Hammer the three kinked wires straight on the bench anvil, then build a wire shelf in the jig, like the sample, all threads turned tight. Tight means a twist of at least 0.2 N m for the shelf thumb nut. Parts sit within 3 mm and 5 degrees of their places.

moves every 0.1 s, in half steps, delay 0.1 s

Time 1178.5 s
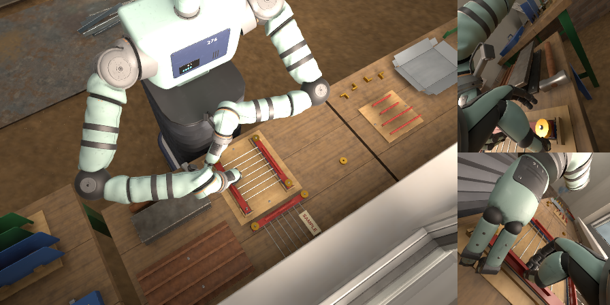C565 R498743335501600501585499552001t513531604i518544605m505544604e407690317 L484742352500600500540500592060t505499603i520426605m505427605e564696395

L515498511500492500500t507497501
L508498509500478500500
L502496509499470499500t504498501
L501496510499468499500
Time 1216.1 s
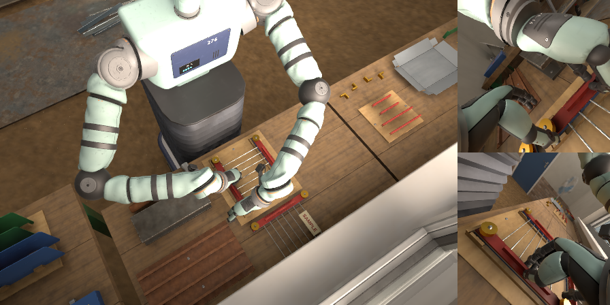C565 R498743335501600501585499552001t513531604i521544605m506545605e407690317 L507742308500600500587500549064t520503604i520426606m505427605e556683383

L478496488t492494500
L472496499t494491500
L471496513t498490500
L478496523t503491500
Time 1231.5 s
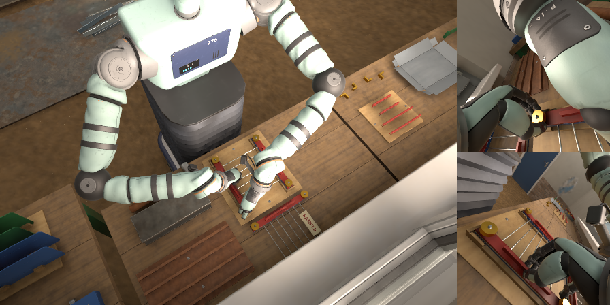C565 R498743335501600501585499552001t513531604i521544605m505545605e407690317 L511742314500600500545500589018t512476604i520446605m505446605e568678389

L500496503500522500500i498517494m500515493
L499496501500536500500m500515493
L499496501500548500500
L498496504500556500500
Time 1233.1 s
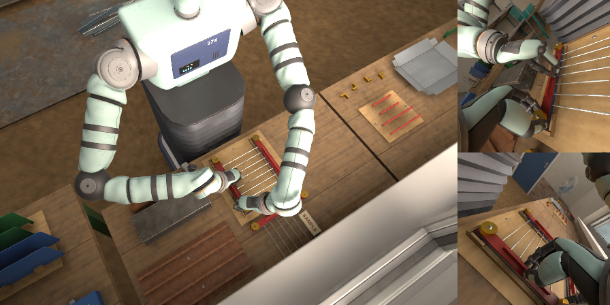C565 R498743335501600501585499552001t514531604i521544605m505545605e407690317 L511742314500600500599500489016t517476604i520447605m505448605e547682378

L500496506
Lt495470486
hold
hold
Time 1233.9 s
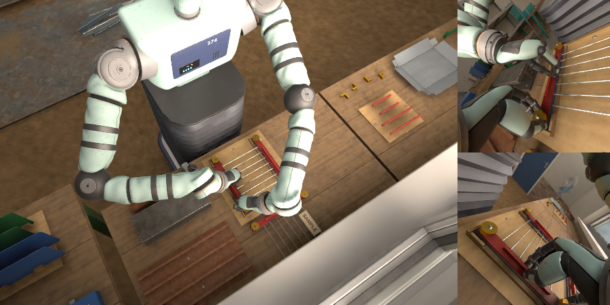C565 R498743335501600501585499552001t513531604i521544605m505545605e407690317 L511742314500600500599500489016t516476604i520447605m505448605e547682378

Lt498478492i498512496m500509496
Lt498493498i499503499m500503499
Lt500501500i500499500m500499500
Li500499500
Lt499501500i500498500m500498500
Lt499501500i500498500m500498500
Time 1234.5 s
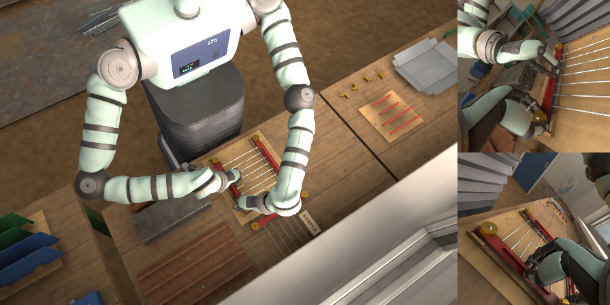C565 R498743336501600501585499552001t513531604i521544605m505545605e407690317 L511742314500600500599500489022t516479604i520445605m505445605e547682378

Lt498505500i500494500m500493500
Lt497507500i500494500m501491500
Lt497505500m501494500
Lt498502500
L501496501500490500500t499500500i500499500
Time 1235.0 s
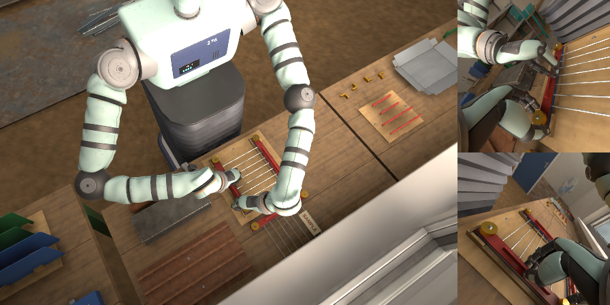C565 R498743335501600501585499552001t513531604i521544605m505545605e407690317 L511742314500600500599500489034t514485604i520439605m505437605e547682378

L501498501500452500500
L503498503500412500500e591500544
L504496504499396499500
L501496504500394500500
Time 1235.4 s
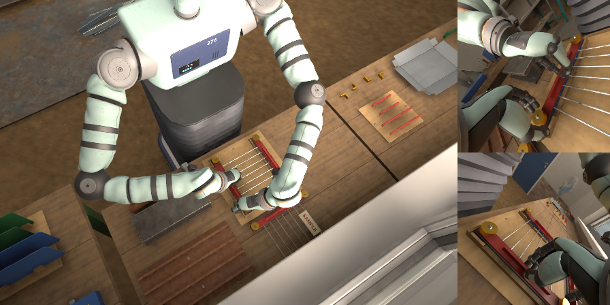C565 R498743335501600501585499552001t513531604i521544605m505545605e407690317 L512743314502600500594498534034t513485604i520438605m506437605e563680385

L498498504500402503500e538460512
L497498506498412504500e519498515
L497496503497440503500
L500494500497474500500
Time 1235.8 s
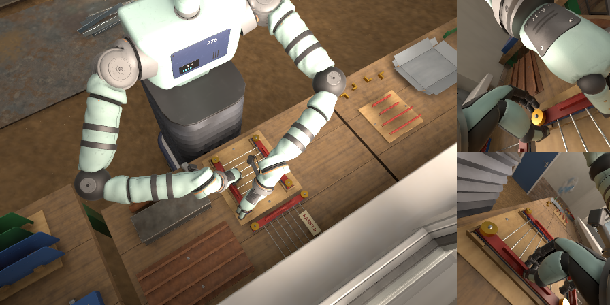C565 R498743335501600501585499552001t513531604i521544605m505545605e407690317 L511743314500600501555499583034t513485604i520438605m506437605e568676388

L501498501500494500500
L501498501
hold
hold
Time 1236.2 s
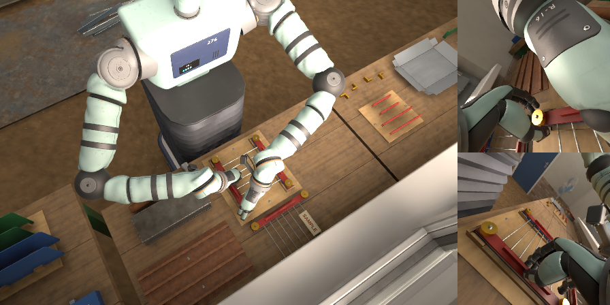C565 R498743335501600501585499552001t513531604i521544605m505545605e407690317 L511742314500600500545500589034t513485604i520438605m506437605e568678388

hold
hold
Lt500496500i500503500m500503500
Lt500495500i500505500m500505500
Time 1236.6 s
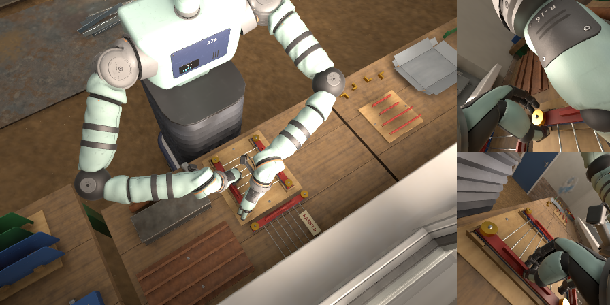C565 R498743336501600501585499552001t513531604i521544605m505545605e407690317 L511742314500600500545500589034t513485604i520438605m506437605e568677388

Lt500495500m500505500
Lt500496500i500505500m500505500
Lt500496500i500505500m500505500
Lt499496500i500505500m500505500
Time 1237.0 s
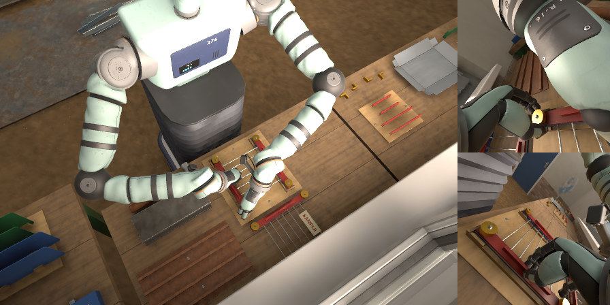C565 R498743336501600501585499552001t513531604i521544605m505545605e407690317 L511742314500600500545500589024t513479604i520443605m506443605e568677388

Lt499500500i499501500m500501500
Lt501487496i498506498m499506497
Lt503475491i498512496m499511495
Lt504468486i498516494m499515493
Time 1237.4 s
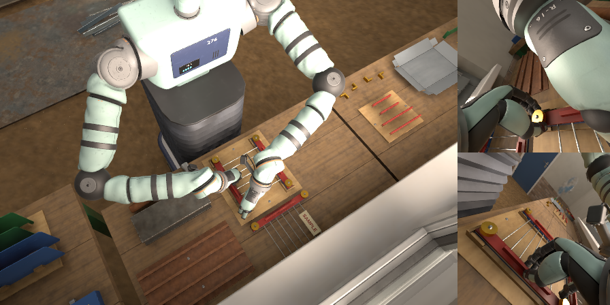C565 R498743335501600501585499552001t513531604i521544605m505545605e407690317 L511742314500600500545500589018t513476604i520446605m505445605e568678388

L501496501499502501500t503470486
L501496501500516500500t501473489m500514494
L500496503500534500500t500479492i498512496m500511495
L500496503500548500500t499476490i497514495m500513495e494504497
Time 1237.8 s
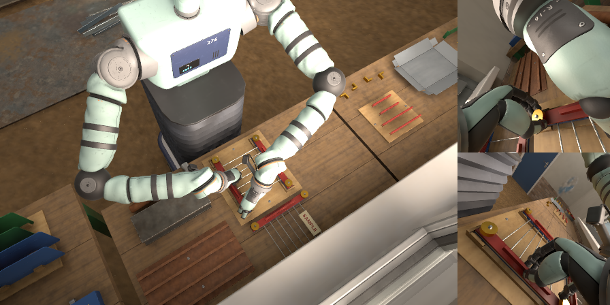C565 R498743335501600501585499552001t513531604i521544605m505545605e407690317 L511742314500600500556500583017t516476604i521446605m505446605e568676388

L500496503500552500500t498472488i497515494m499513494
L500496503500534500500t498469486i497518494m499514494
Li498519493m500513494
L498496504t498470486
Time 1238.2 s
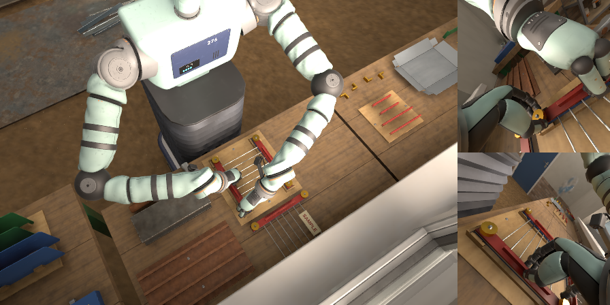C565 R498743335501600501585499552001t513531604i521544605m505545605e407690317 L512742314500600500574500567015t517475604i521446605m503448604e567678388

L498496504499502501500i496517493
hold
hold
Lt497470486m500514493
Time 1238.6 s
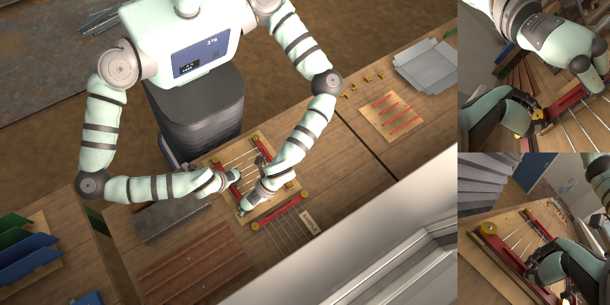C565 R498743336501600501585499552001t513531604i521544605m505545605e407690317 L511742314499600500575501566015t516475604i520446605m504447605e567679388

hold
hold
L499496501
Lt497471486
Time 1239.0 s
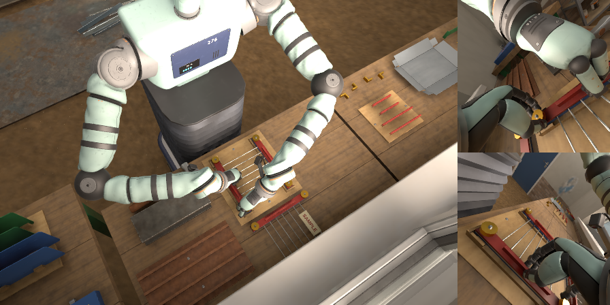C565 R498743335501600501585499552001t513531604i521544605m505544605e407690317 L511742314499600500575501566015t515475604i520446605m503447605e567679388

hold
hold
Rm499491495
hold
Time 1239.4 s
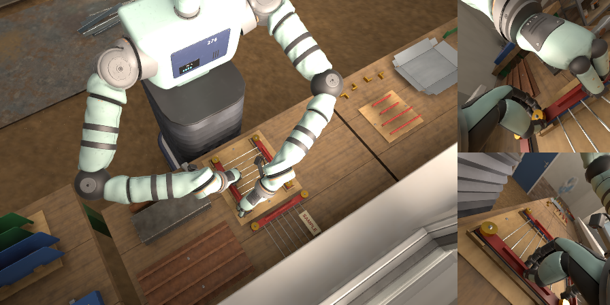C565 R498743335501600501585499552001t513531604i521544605m505544605e407690317 L511742314499600500575501566015t515475604i520446605m503447605e567679388

Lt496471486
hold
hold
hold
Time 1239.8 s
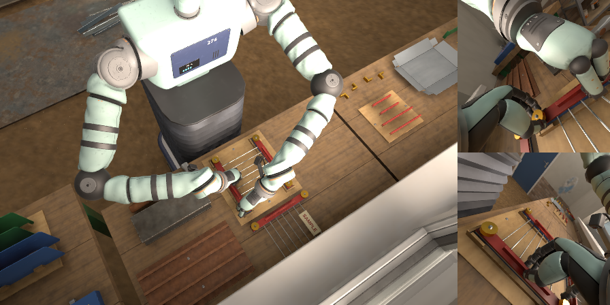C565 R498743335501600501585499552001t513531604i521544605m504544605e407690317 L511742314499600500575501566015t514475604i520446605m503447605e567679388

hold
hold
Lt496471486
hold
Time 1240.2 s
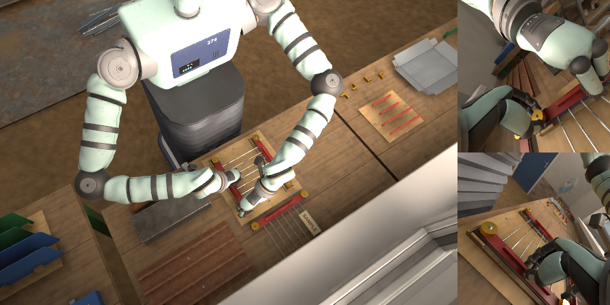C565 R498743335501600501585499552001t513531604i521544605m504544605e407690317 L511742314499600500575501566015t514475604i520446605m503447605e567679388

hold
L500496503499518499500
L500496503499534499500
L500496503500538500500
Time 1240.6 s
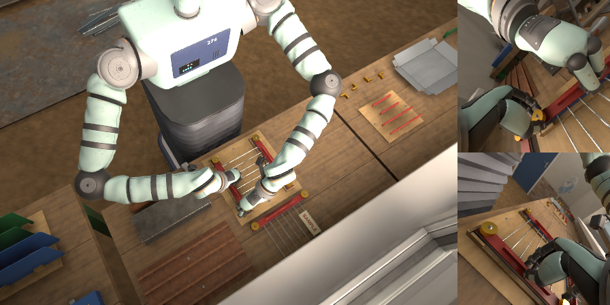C565 R498743335501600501585499552001t513531604i521544605m504544605e407690317 L511742314500600499582500557015t513474604i520446605m503447605e566680388

L500496503500536500500
L500496503500524500500
Lt496472487i497518493
hold
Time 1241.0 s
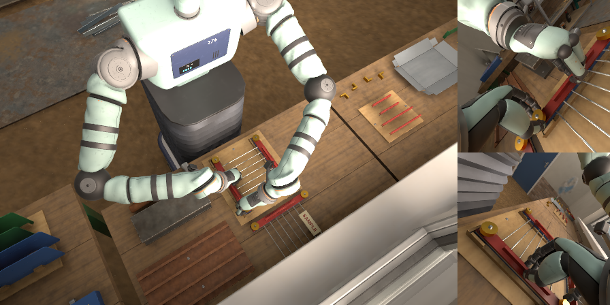C565 R498743335501600501585499552001t513531604i521544605m504544605e407690317 L511742314500600500591501542015t513474604i520446605m503447605e563682386

hold
hold
hold
hold
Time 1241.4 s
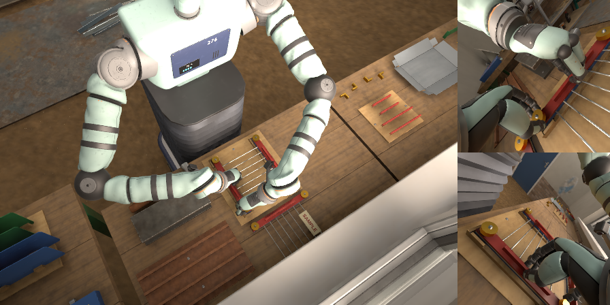C565 R498743335501600501585499552001t513531604i521544605m504544605e407690317 L511742314500600500591500542015t513475604i519446605m503447605e563682386

hold
hold
Ri497491497 Lt495472487
hold
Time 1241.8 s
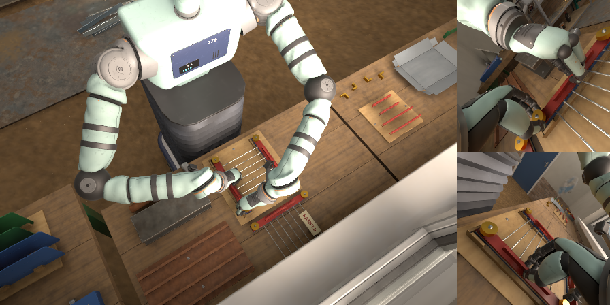C565 R498743335501600501585499552001t513531604i521544605m504544605e407690317 L511742314500600500591500542015t513475604i519446605m503447605e563682386

hold
hold
hold
hold
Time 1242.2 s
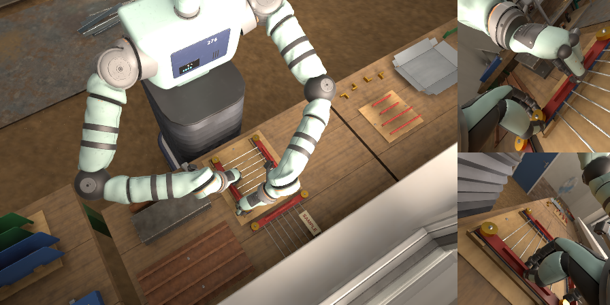C565 R498743336501600501585499552001t513531604i520544606m504544605e407690317 L511742314500600500591500542015t512475604i519446605m503447605e563682386

L500496503500526500500
L500496503500544500500
L498496504500532500500
L498496504t494472486i499519492m502514493
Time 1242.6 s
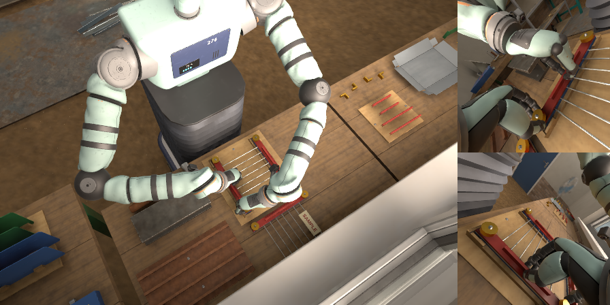C565 R498743336501600501585499552001t513531604i520544606m504544605e407690317 L511742314500600500597501524016t513475604i519445605m503448605e559683384

hold
hold
hold
Lt496471487m501513494
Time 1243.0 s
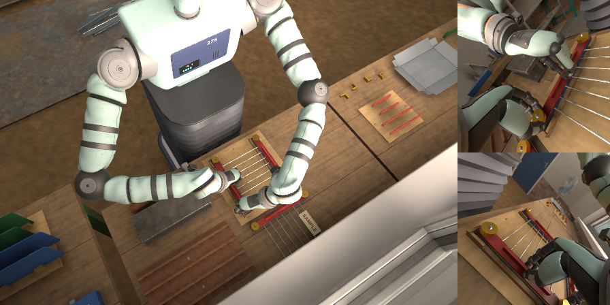C565 R498743336501600501585499552001t513531604i520544606m504544605e407690317 L511742314500600500597500522015t510475604i523448605m504448605e558683384

hold
L500496506500514500500
L500496506500536500500
L500496506501540499500
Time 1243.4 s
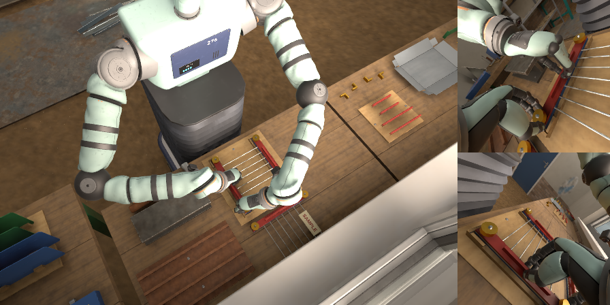C565 R498743336501600501585499552001t513531604i520544606m504544605e407690317 L511742314500600500599500515015t510475604i523448605m505447605e557683383

L498496507501522499500t504474489i494517493m500510495
Rt499517493i498489495 Lt515483492i495513495m499509495
L508494509499502499500t513489496i496514495m498512495
hold
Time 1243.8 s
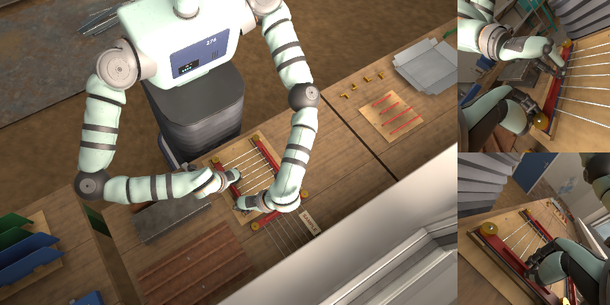C565 R498743336501600501585499552000t512532604i521545606m504545605e408690317 L510742314500600500600500500000t503454596i518452604m505451604e551683380

Li499514495m500514494
Lt513488495i499515494m502515493
L510500502i498516493m500516492
L510500505t512487494
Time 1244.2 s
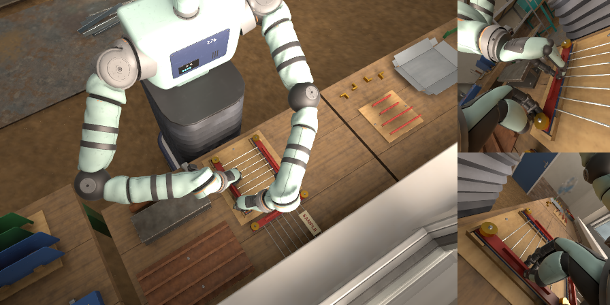C565 R498743335501600501585499552000t512532604i521544606m504545605e408690317 L510742314500600500600500500000t504454597i520453605m507452604e551683380

Lt512487493i497516493m497516492
hold
Lt512486492i498517493
hold
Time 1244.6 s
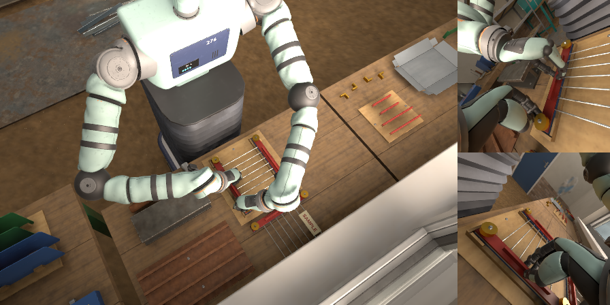C565 R498743335501600501585499552000t512532604i521544606m504545605e408690317 L510742314500600500600500500000t503454597i517454605m507453605e551683380

hold
Lt511490495i497513494m497513493
Lt507505502i499501498m499503497
Lt506523507i500489500m498490500
Rt501516493i496489495m500490494 Lt505530507i501486500m498487500
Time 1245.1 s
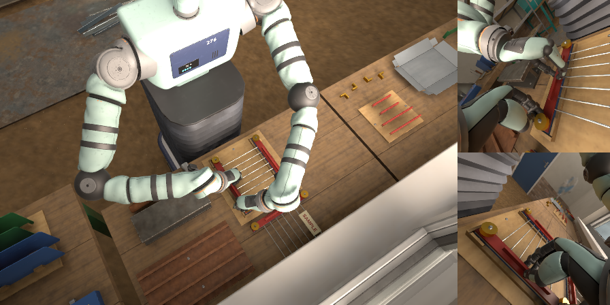C565 R498743335501600501585499552000t512532604i522544606m504545605e408690317 L510742314500600500600500500000t504454597i521453605m508451605e551683380

Lt506535507i501485500m499487500
Lt509537507i499490500m499492500
Lt512538506i499496500
Lt515539505
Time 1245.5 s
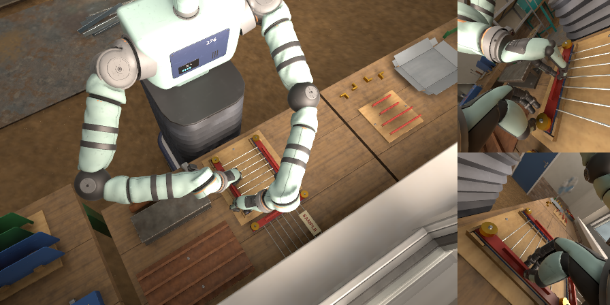C565 R498743335501600501585499552001t513532604i521545606m504545605e408690317 L509741313500600499600500499015t502465598i521437605m506438605e551682380

Lt518541504
Lt521541503
Rt501516494i496488494 Lt525541501
Lt524541500
